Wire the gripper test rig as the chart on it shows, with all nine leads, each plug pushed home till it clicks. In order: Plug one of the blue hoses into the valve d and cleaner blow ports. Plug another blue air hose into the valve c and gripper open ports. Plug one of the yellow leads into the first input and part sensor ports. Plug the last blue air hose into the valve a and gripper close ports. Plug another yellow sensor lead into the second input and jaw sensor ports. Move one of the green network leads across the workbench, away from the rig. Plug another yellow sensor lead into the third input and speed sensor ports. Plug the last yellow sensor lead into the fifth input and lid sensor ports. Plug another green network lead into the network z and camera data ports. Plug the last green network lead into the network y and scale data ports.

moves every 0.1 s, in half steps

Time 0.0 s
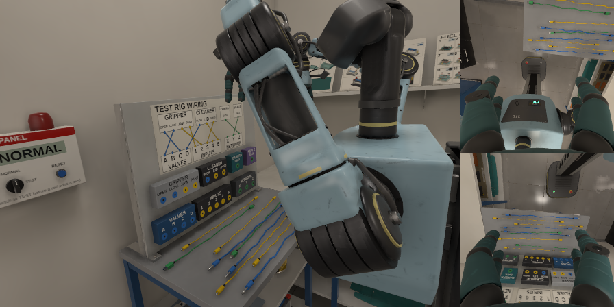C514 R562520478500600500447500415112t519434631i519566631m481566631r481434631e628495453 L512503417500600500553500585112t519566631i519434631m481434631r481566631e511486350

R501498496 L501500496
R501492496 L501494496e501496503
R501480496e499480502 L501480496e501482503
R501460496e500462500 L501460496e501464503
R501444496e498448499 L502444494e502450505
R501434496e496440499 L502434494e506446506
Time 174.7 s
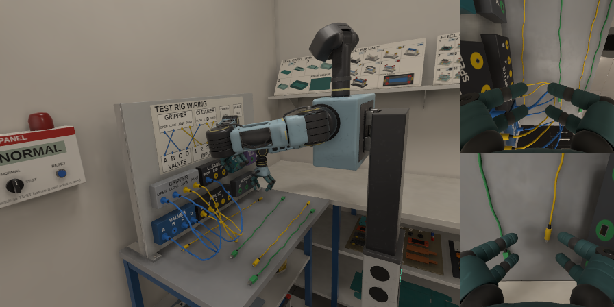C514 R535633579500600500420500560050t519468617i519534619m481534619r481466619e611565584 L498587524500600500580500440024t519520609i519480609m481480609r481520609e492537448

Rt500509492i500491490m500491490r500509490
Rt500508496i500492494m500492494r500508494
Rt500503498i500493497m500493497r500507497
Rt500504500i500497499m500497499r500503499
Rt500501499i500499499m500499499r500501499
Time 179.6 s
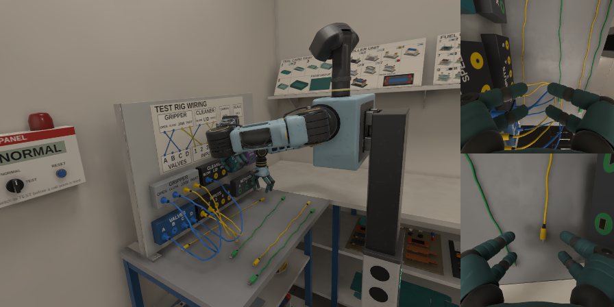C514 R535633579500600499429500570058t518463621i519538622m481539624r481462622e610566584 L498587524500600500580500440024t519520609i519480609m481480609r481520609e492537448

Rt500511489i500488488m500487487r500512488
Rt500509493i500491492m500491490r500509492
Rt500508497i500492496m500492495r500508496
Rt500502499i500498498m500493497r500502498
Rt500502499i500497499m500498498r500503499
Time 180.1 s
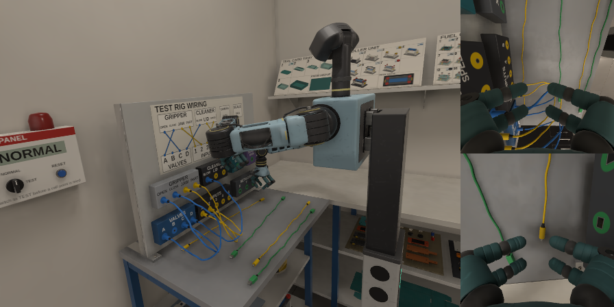C514 R535632579500600500429500570028t519478609i519523610m481524610r481477610e610566584 L498587524500600500580500440024t519520609i519480609m481480609r481520609e492537448

Ri500499499m500499498r500501499
Rt500503499i500496498m500497498r500504498
Rt500501500i500499500m500499500r500501500
Rt500502499i500496498m500495498r500505498
Rt500500501i500499501m500499501r500501501
Ri500500501m500500501
Rt500499501r500499501
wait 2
R497512497502504501500
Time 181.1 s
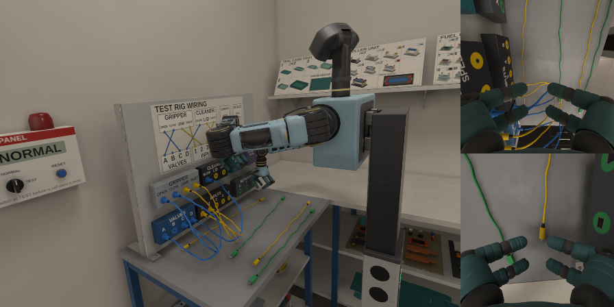C514 R535632579500600500429500570024t519480609i519520609m481520609r481480609e610566584 L498587524500600500580500440024t519520609i519480609m481480609r481520609e492537448

R494534494502506501500
R486560491500510500500
R481584489500512500500
R477588494500510500500
R479580499
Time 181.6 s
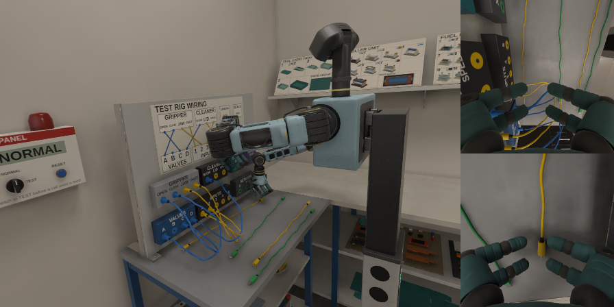C514 R531646578501600500433501574024t519480609i519520609m481520609r481480609e606570579 L498587524500600500580500440024t519520609i519480609m481480609r481520609e492537448

R486562504501504503500
R492546506
R496530505
hold
hold
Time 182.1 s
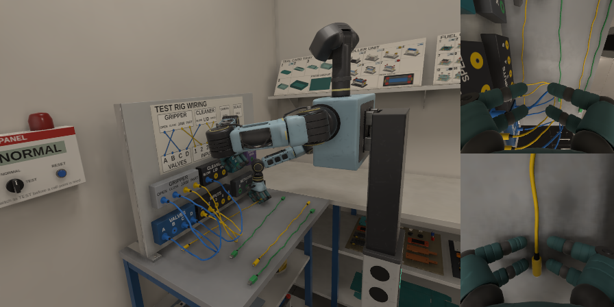C514 R529654579500600500434500575024t518480609i519520609m481520609r481480609e601572574 L498587524500600500580500440024t519520609i519480609m481480609r481520609e492537448

R503504499
hold
L502500501
Rt500505500i500495500m500495500r500505500
R501506498
R501508498t500505500i500495500
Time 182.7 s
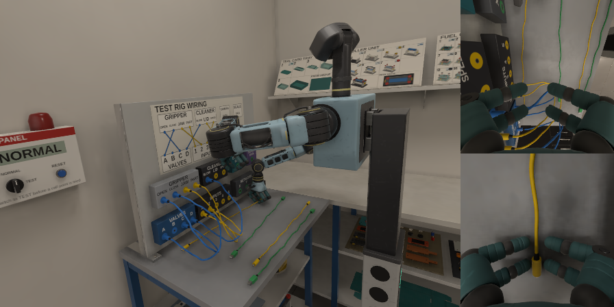C514 R529654579499600500434500575016t518484608i519516608m481516608r481484608e601572574 L498587524500600500580500440024t519520609i519480609m481480609r481520609e492537448

R503510499t500504501i500495501m500496501r500504501
R503510499t500504501i500496501m500496501r500504501
Rt500504501i500496501m500496501r500504501
Rt500504501i500496501m500501501r500499501
Rt500504501i500496501
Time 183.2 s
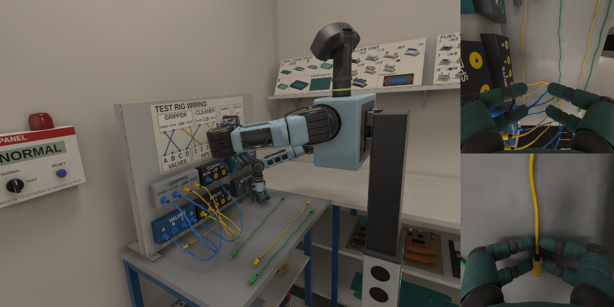C514 R529654579499600500434499575004t518490609i519511609m481513608r481487608e601572574 L499587524500600500580500440024t519520609i519480609m481480609r481520609e492537448

Rt500504501i500496501
Rt500504501i500496501
Rt500500501i500499500m500500501r500500501
Rt500505496i500491493m500490494r500510494
R503512499t500510491i500483486m500482487r500517487
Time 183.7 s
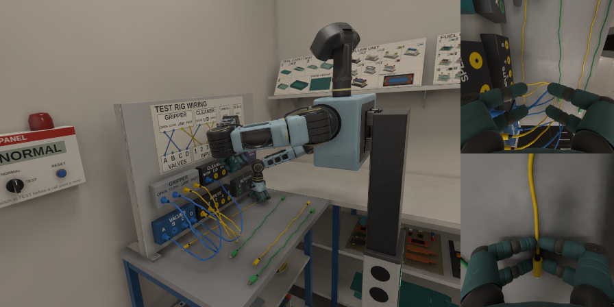C514 R529654579499600500434499575000t518493608i519509608m481513608r481488608e601572574 L498587524500600500580500440024t519520609i519480609m481480609r481520609e492537448

Rt500513488i500480481m500479482r500520482
R504506499m500481483
R505496498i500482483r500518484
R508482496m500482484e506490513
R509466493i500484484
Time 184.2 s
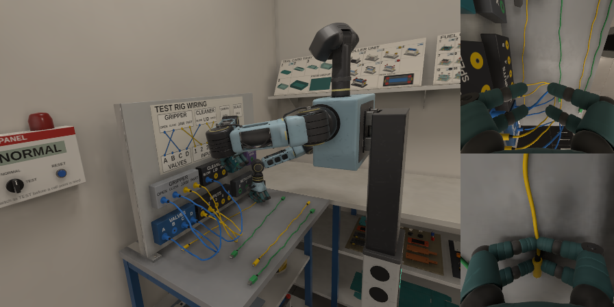C514 R529653579500600500434500575000t518494606i519506606m481511607r481489607e601572574 L498587524500600500580500440024t519520609i519480609m481480609r481520609e492537448

R510454489
R511452487
R511460487t500511491
R508474490
hold
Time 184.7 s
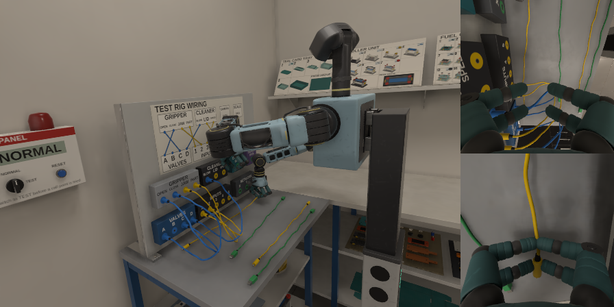C514 R531646577499600500434499575000t518494606i519505606m481511607r481489607e605570578 L498587524500600500580500440024t519520609i519480609m481480609r481520609e492537448

hold
hold
hold
R514498513 L504524501t500506501i500494501m500494501r500506501
R529496533 L505552504499500497500t500517511i500481513m500481513r500519513
R545496554 L507590509t500525520i500472522m500472522r500529522
